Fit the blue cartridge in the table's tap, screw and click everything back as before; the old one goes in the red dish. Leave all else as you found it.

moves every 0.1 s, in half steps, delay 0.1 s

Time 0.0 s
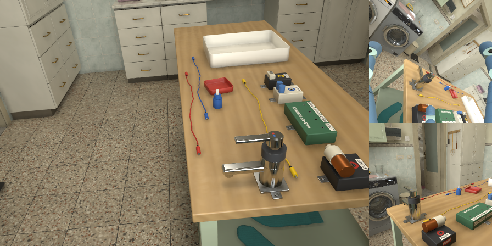C532 R607560324406507533529468590142t500418647i571541647m429541647e611495274

hold
B502501500
B506503499
B511506498
B517509496
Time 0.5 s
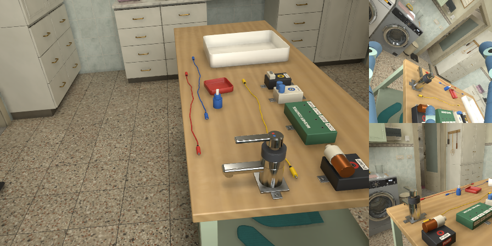C532 R605560325406507533529468590142t500418647i571541647m429541647e609495275

B523511495
B528514494
B533517494
B538519493
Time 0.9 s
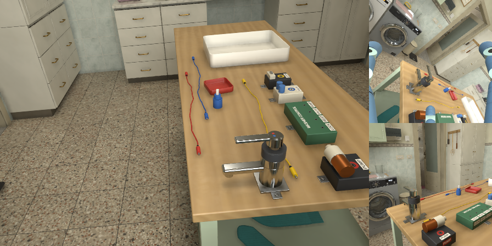C532 R592560332407507535531468589142t500418647i571541647m429541647e597495280

B543521492
B547523490
B550525490
B553527489
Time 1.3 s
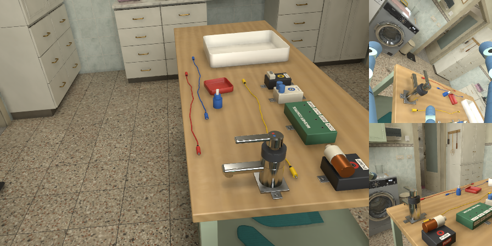C532 R576560340408507537533468589142t500418647i571541647m429541647e577495290

B557528489
B560530488
B561530488
B563531488
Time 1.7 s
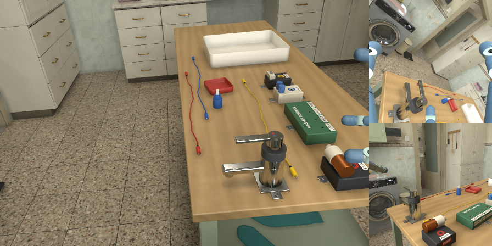C532 R549560355409507541537468587142t500418647i571541647m429541647e552495303

B563531488
B564532487
B564532487
B563531487
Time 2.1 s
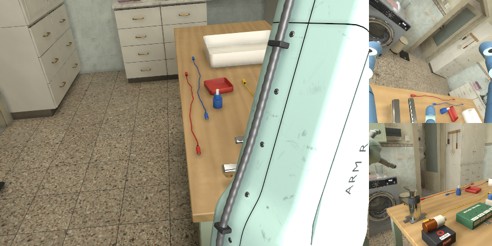C532 R525560370411507545540468586142t500418647i571541647m429541647e525495318

B562531488
B562530488
B560529488
B557528488
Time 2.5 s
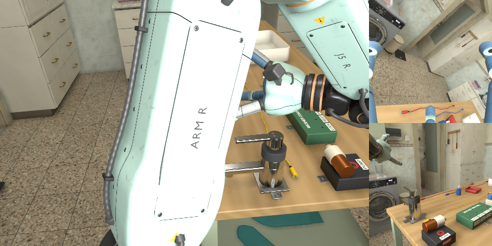C532 R502560386413507548543468584142t500418647i571541647m429541647e501495334

B554527489
B549525490
B546523491
B543521492
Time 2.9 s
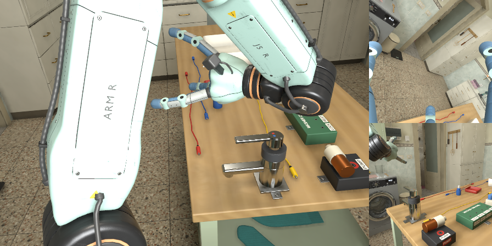C532 R485560398414507551546468583142t500418647i571541647m429541647e481495347

B538519493
B533517493
B527514494
B522511496
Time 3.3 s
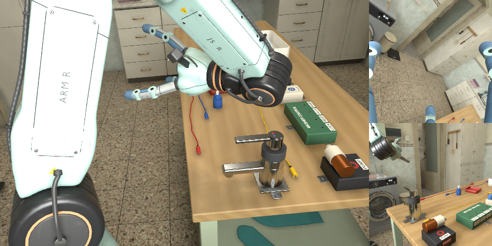C532 R473560407415507552548468582142t500418647i571541647m429541647e468495356

B517508497
B512506498
hold
hold
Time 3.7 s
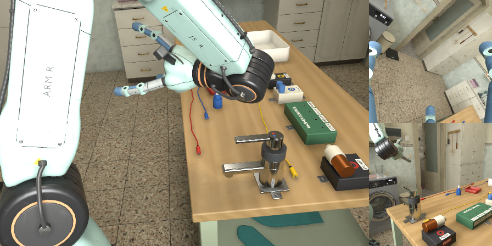C532 R470560410415508553548468582142t500418647i571541647m429541647e463495360

hold
hold
hold
hold
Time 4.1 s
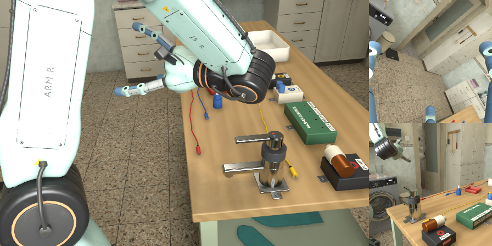C532 R470560409415507553548468582142t500418647i571541647m429541647e463495360

hold
hold
B503500496
B512499486
B525497472
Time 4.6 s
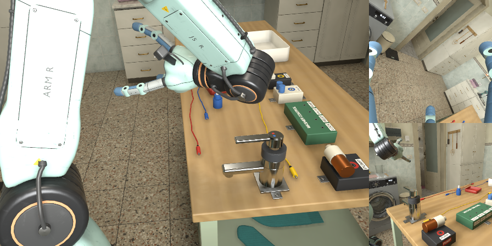C532 R471560409416507553549468581142t500418647i571541647m429541647e463495361

B537495459
B547493447
B554492439
B560491433
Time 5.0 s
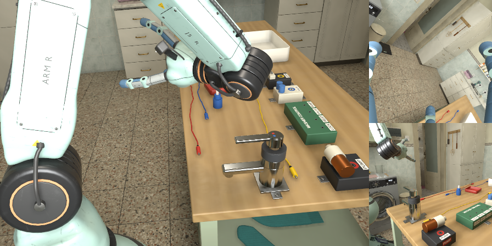C532 R475560421424507565559468574142t500418647i571541647m429541647e460495376

B561490430
B562490429
B560490432
B556491436
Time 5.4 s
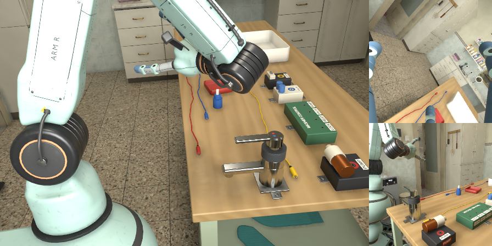C532 R486560440442507581575468557142t500418647i571541647m429541647e460495396

B547493445
B537495457
B528496468
B516498482
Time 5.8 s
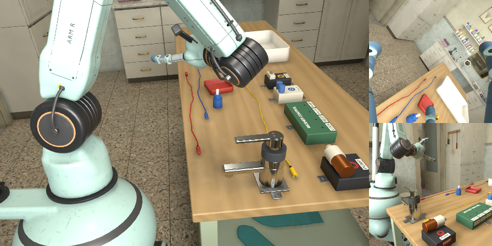C532 R494560448453507588582468547142t500418647i571541647m429541647e463495409

hold
hold
R506500486490502492500t500503500i497498500m503498500 B500500500
R515504485479502483500t500512500i490494500m510494500
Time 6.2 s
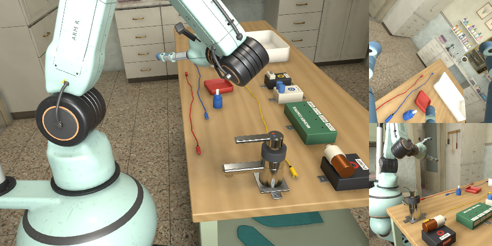C532 R495560449455508589583467545142t500418647i571541647m429541647e462495410

R521504483469502477500i490494500m510494500
R525506475463502471500t500510499i491495499m509495499
R525506469461504469500t500506500i491495500m509495500
R525506471459504469500t500505500i490495500m510495500
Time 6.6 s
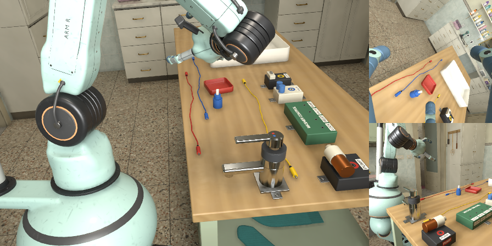C532 R501562443463542583577463553116t500433647i557533647m443533647e452492411

R527506473459502469500t500505500i490494500m510494500
R527508473459502469500t500507500i490494500m510494500
R527510471459502469500t500508500i490494500m510494500
R529510469459500469500t500508500i490494500m510494500
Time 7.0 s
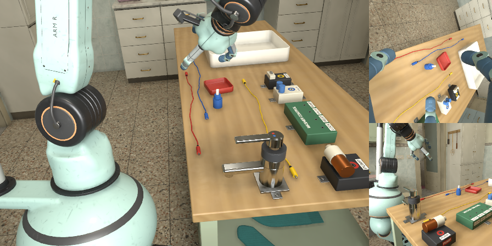C532 R508565436478572565569464563092t500441647i545526647m455526647e442490413

R531510469459500471500t500508500i490494500m510494500
R531512467457500470500t500509500i490494500m510494500
R535516461457498470500t500509500i491495500m509495500
R539518459457498470500t500511500i495497500m505497500
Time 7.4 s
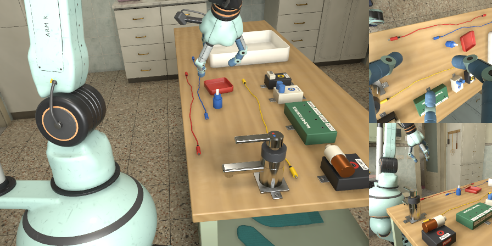C532 R515568428496592539560471574067t500452647i533519647m467519647e434489415

R546522454457496472500t500512500i497498500m503498500
R552526446457494476500t500501499i498499499m502499499
R560532438462494487500t500512497i482490494m518490494
R566536432472492495500t500505500i499500500m501500500
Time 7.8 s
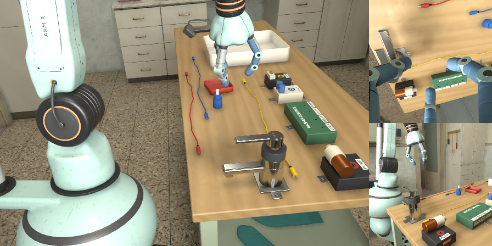C532 R526573417511599512554483583056t500460646i529517646m471517646e437490415

R569540428482490505500t500516496i484491493m516491493
R569544428490488514500t500499501i508505502m492505502
R560548436493490516500
R548552450496492514500
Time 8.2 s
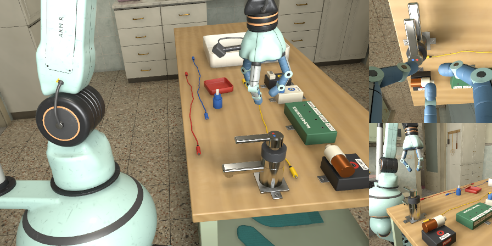C532 R542583400503600501547498588044t500468646i525515645m475515645e458494412

R527550471
R508542488500498502500
R500524496
hold
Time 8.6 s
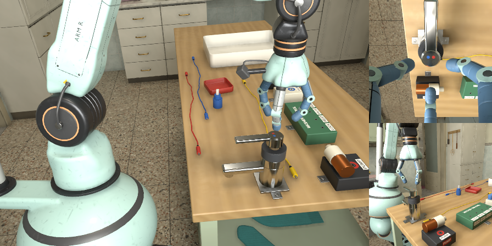C532 R546591396500600500545500589052t500466646i529517646m471517646e467497410

hold
hold
R494516500
R490534498500502500500
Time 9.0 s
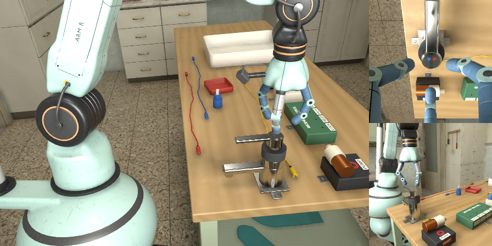C532 R546592396500600500545500589052t500466646i529517646m471517646e467497410

R490542496
R494544498t500504500i497498500m503498500
R498536500
R500526500t500504500i497498500m504498500
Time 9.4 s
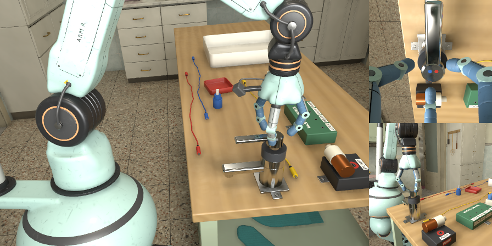C532 R544601395500600500546500589049t500468646i528517646m472517646e469498410

R500514500t500504500i497498500m503498500
R500506500t500504500i497498500m503498500
R500502500t500504500i497498500m503498500
Rt500504500i497498500m503498500
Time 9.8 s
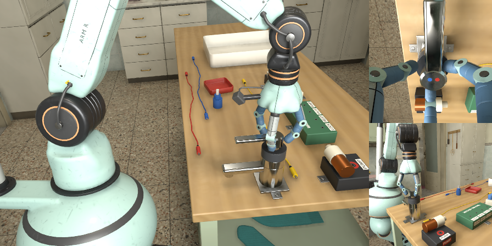C532 R544604395500600500546500589040t500473646i525514646m476514646e470498410

Rt500504500i497498500m503498500
Rt500504500i501500500m499500500
Rt500504500
Rt500504500m499501500
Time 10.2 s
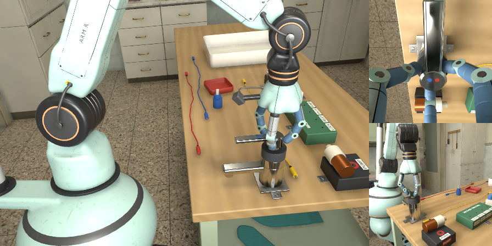C532 R544604395500600500546500589035t500478646i525514647m476513646e470498410

Rt500504500
Rt500499500i499500500m501500500
Rt500515492i479488490m521488490
R500494500t500531479i460477470m539477470
R500480500t500541466i452472450m548473450
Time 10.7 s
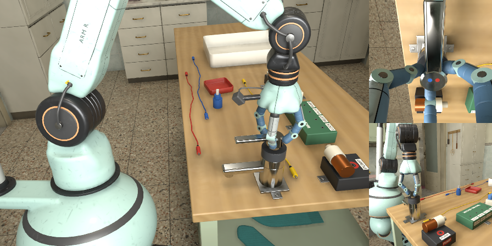C532 R544604395500600500546500589029t500482645i522513646m479511645e470498410

R500460500t500540467m547474451
R498450500t500539469m546475453
R493454516500500498500t500538470
R480462547500500492500
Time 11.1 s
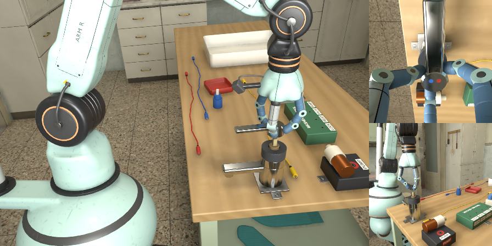C532 R543594398502600500546499589027t500484644i522513645m480511645e465496410

R465474573500500486500
R457488587501500484500
R457504589501500484500
R459518587501500484500
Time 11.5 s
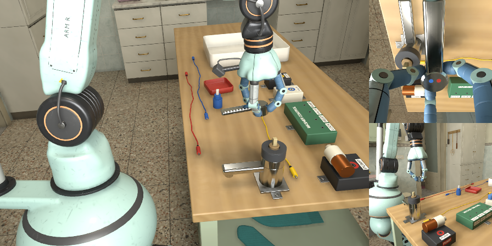C532 R534592416514599500545494589027t500484644i522513645m480511645e450492416

R465538573502500486500
R476568547502500492500
R487588524
R496596508
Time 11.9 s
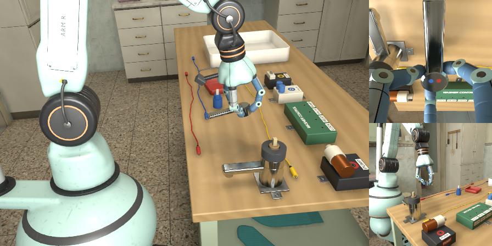C532 R530606426519598501545491589027t500484644i522513645m480511645e449492419

R500598502
R500594500
R498582498500500498500t500537471i453471450
R498562498
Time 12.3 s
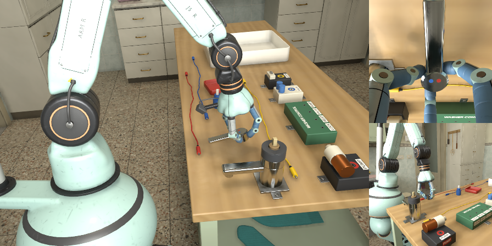C532 R530628426520598501545490589027t500484644i523513645m480511645e463497422

R498542500
R498528500
R500518500t500523486i467481478m530483479
R500510500t500502499i495498499m503498499
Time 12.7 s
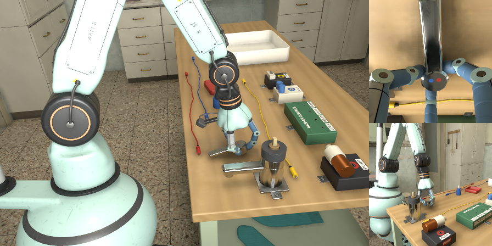C532 R530634426520598501545490589028t500483644i524512646m481512645e469500424

R500504500t500498500i501501500m498500500
Rt500496500i502502500m497501500
Rt500490501i505504500m494503500
Rt500487502i506505500m492504501
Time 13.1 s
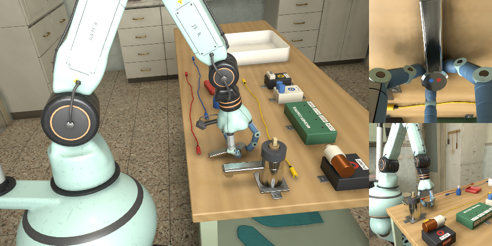C532 R530634426520598501545490589041t500475645i528515646m476514645e469501424

Ri504503500m494503501
Ri500500501m497501501
R500492500
R496474500i498499500
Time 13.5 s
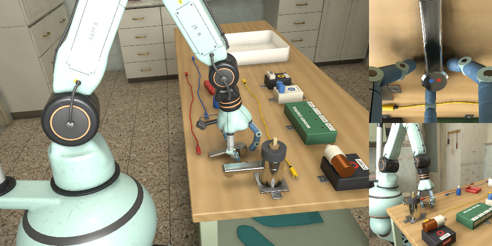C532 R530634426520598501545490589050t500468646i530517647m471516646e468500424

R492450500500504500500
R492424500502512502500
R498408500504522504500
R504404500506530506500
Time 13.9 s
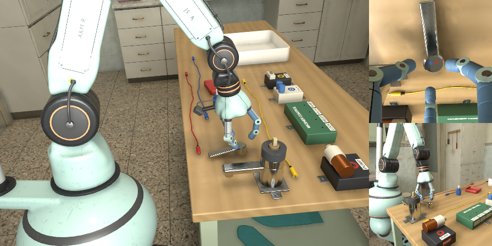C532 R528615426518598501555489583049t500467646i528516646m471516646e456495421

R510406496506540506500
R514416487508548506500
R519432475508554508500t500489500i509505500m491505500
R523456463508558508500
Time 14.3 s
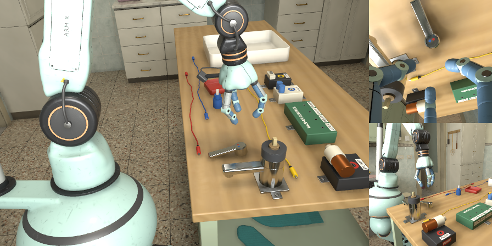C532 R531599423514599501579488560054t500465646i530517646m470517646e448492418

R526476455506560508500
R526490451506560508500m497502500
R526496447506560508500
R526500445504560508500
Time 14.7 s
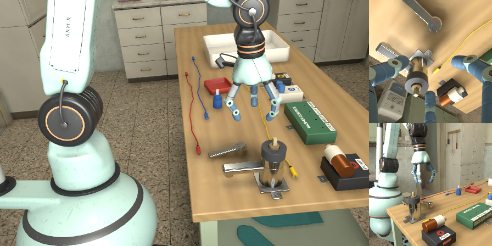C532 R536596412508600501598492517070t500457646i537521646m463521646e455493415

R528500445502560508500
R528500445502560508500
R526512449500556506500
R522534455500550506500
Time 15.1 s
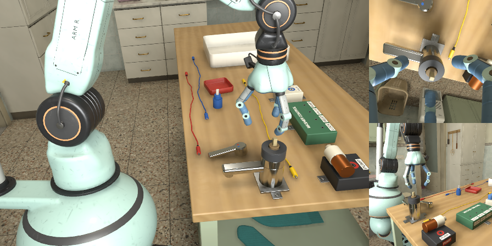C532 R543598399501600500595499468070t500457646i537521646m463521646e464496412

R515552469500534504500
R507560484500516502500
R500556498t500504500i496498500m504498500
R500540502
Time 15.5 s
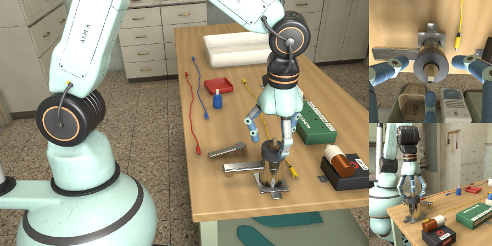C532 R544610396499600500591501458066t500458646i536521646m464520647e473499410

R498526502t500504500i496498500m504498500
R500514500t500504500i496498500m504498500
Rt500504500i496498500m504498500
Rt500504500i496498500m504497500
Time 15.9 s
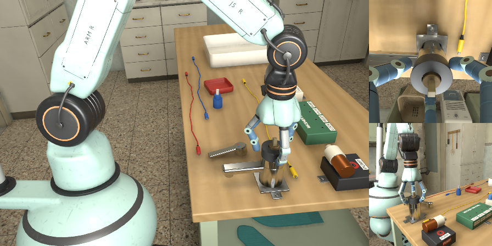C532 R544613396500600500591500458057t500463646i532518647m469518647e474500410

Rt500504500i501500500m504497500
Rt500504500i501500500m504498500
Rt500516495i479488492m520489492
Rt500533485i458476475m540477474
Rt500546470i447470452m551470451
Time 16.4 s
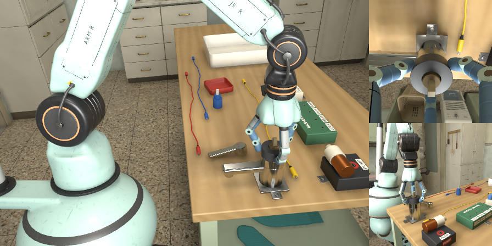C532 R544613396500600500591500458050t500467646i530517646m472517646e474500410

R500492500i448470454
R500478500m550470453
R500458500t500543472
R498448500t500543473
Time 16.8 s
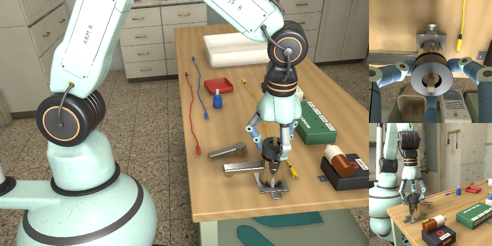C532 R544606396500600500591500458050t500468645i529518646m473518646e472499410

R500438508500504500500
R499430526498508500500
R496440550498514502500
R493470580500524500500
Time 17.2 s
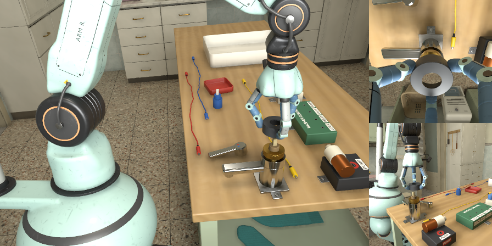C532 R543593404500600499587500450050t500468645i529518646m473518646e465496412

R492494600500530500500
R492500606500532500500
R492500606502532500500
R492500604502532500500m549468452
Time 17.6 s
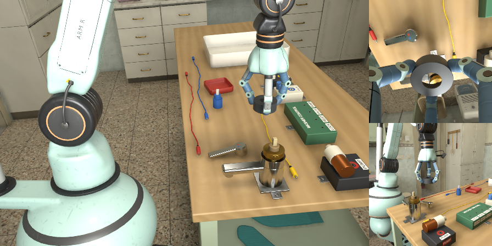C532 R542593424500600499574499433050t500468645i529518646m473518646e462496419

R492502604502532500500
R492508604502532500500
R493524594500530500500
R493556572500522500500
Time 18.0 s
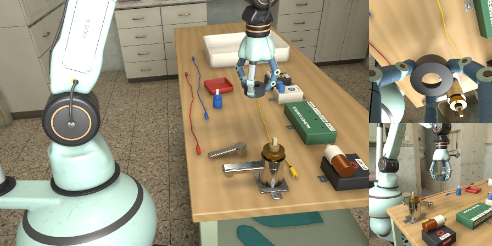C532 R540597449500600499554499416050t500468645i529518646m472517646e463498426

R496582548502514500500
R499596520
R500602504502502500500
R498602498
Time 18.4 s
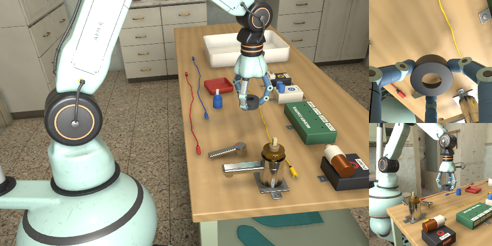C532 R540616453500600500551500414050t500468645i529518646m472517646e472504431

R498590498
R498570500
R500546500
R500534498
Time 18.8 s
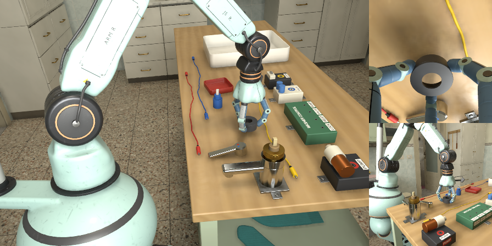C532 R539632453500600500551500414050t500468645i529518646m472517646e479510434

R500522498t500526488i466480481m533478480
R500512500t500503499i496498499m504497499
Rt500498500i501501500m499501500
Rt500497500i503502500m498502500
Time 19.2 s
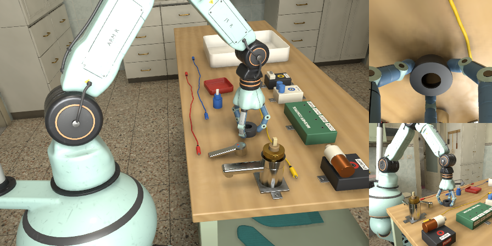C532 R539635453500600500551500414055t500465645i531519646m470518646e480511435

R500502500t500494500i505502500m495504500
Rt500493501i505502500m494503500
Rt500495501
R500490500t500498501i503501501
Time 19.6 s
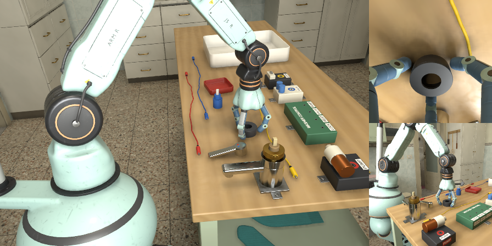C532 R540635453500600500551500414066t500459646i535521646m465521646e480512435

R500468500i501500501
R500442500500506500500
R500418500500520500500m500499500
R500402500500534500500
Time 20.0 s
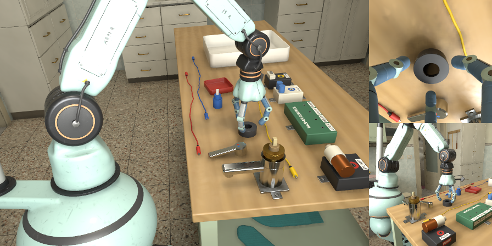C532 R539620453500600500541500409067t500459646i536521647m464521646e474506432

R500396500500544500500
R500404492498552500500t500502500i497498499m502499500
R503416478498560502500t500509498i488493497m511494498
R505436460500564502500t500503500i495497499m504498500
